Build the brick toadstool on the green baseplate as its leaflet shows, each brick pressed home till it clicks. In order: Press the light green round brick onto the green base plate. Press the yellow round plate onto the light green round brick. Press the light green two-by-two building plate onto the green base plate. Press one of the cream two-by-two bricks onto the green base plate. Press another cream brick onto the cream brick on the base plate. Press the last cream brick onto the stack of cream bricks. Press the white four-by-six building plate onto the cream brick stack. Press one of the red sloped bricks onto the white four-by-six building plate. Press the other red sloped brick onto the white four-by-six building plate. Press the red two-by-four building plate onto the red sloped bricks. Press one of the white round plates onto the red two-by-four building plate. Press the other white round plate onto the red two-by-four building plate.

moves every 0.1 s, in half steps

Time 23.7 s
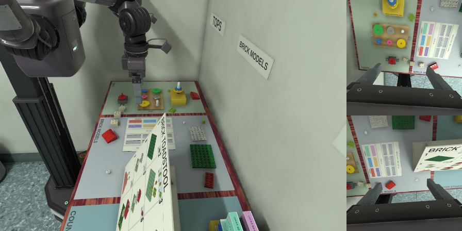C537 R477588393500600500510500400110e413503355 L460588479500600500510500400110e407484530

R497498503 L499498502
R498498500
R497498495
R494500485498500499500 L496500501
R492500473495502497500e487496499 L496500501
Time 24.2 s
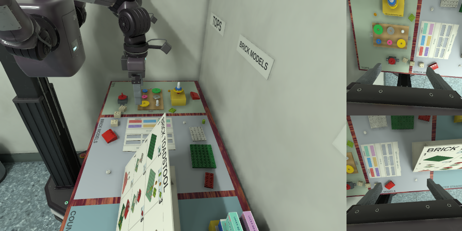C537 R477588392500600499510500400110e413504354 L460588479500600500510500400110e407484530

R491500461493502498500e479492499
R486500452493502496500e474494496
R483502445493502496500e470496493
R477504440491502496500e465498492
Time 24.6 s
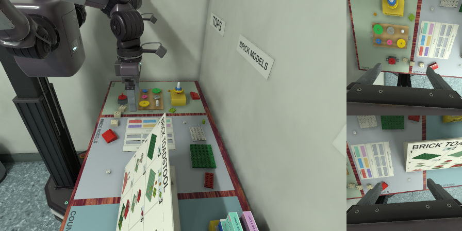C537 R474589381503600495508495400110e406503352 L460588479500600500510500400110e407484530

R472506435491502496500e461502491
R467508430491502498500e456504488
R460512429494502499500e454508488
R453518433494502499500e452512487
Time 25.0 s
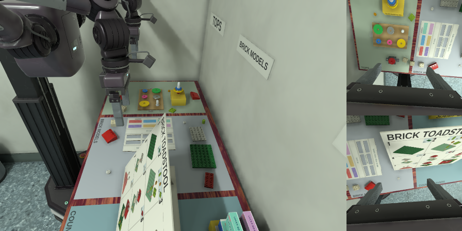C537 R467591365504599489506489401110e395504349 L460588479500600500510500400110e407484530

R448522438e449516485
R445526443496500501500e451520485
R443534452499500502500e453524485
R442540463501498504500e453530483
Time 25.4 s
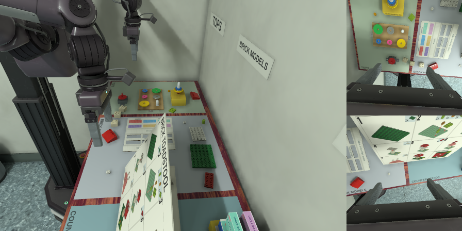C537 R456598352504599487506487401110e383509346 L460588479500600500510500400110e407484530

R442542473503496503500e455534484
R442544483503494503500e457536486
R447546494505492503500e462540487
R451548503507492502500e468542487
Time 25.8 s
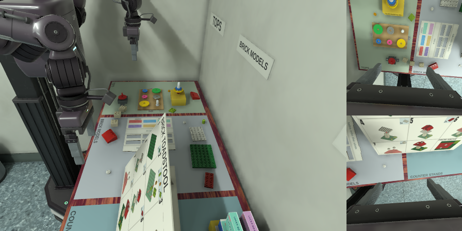C537 R444608348502600491511491401110e372517343 L460588479500600500510500400110e407484530

R457546510507492502500e472544486
R461542518507490502500e479542489
R466540523507488502500e484534492
R473534523507490502500e487534491
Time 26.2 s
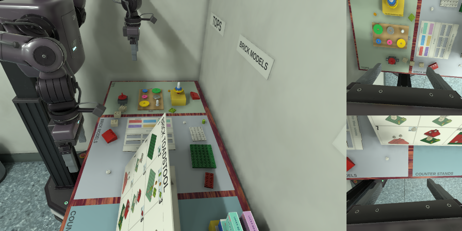C537 R436618351501600497519497402110e366526341 L460588479500600500510500400110e407484530

R477530522507492502500e489536490
R480524521506492501500e493526496
R486518520506492501500e495520495
R489514515504494501500e497516495
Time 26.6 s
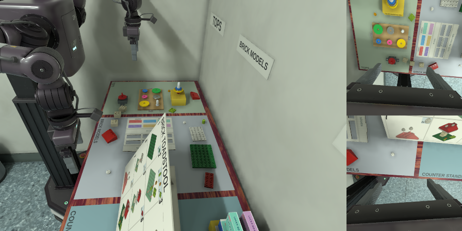C537 R432624355500600502525502403110e364532340 L460588479500600500510500400110e407484530

R492508510502496500500e500510498
R496502507e502506500
hold
hold
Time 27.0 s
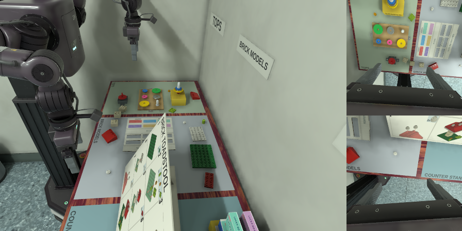C537 R431626357500600503527503404110e363533339 L460588479500600500510500400110e407484530

hold
R498498500
hold
R496496501
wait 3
R499500504
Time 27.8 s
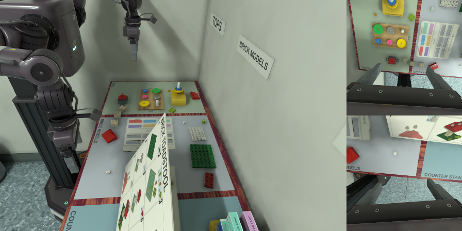C537 R431625357500600503527503404110e363533340 L460588479500600500510500400110e407484530

R502500510502498500500
R507504521506494499500e508514492
R515506536510490498500e518524488
R522508550513484495500e521534485
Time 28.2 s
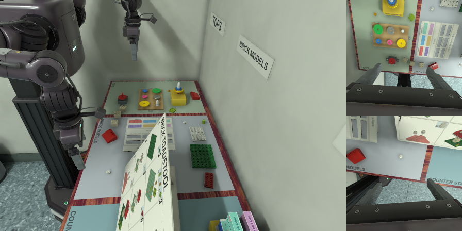C537 R434627362501600508533508406110e365536338 L460588479500600500510500400110e407484530

R530508563517478494500e531538482
R534504574519474493500e540544480
R537502584519470493500e553548479
R537496592519466491500e560546484
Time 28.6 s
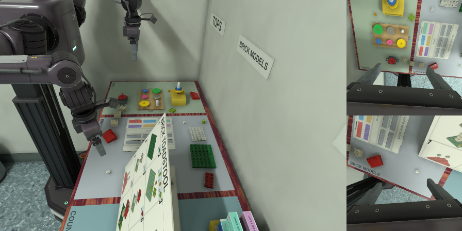C537 R442628379502597523552518417110e373545334 L460588479500600500510500400110e407484530

R536490596519460491500e568540484
R532484599516456490500e577534488
R529478596514454488500e584528492
R522474591510450489500e590514499
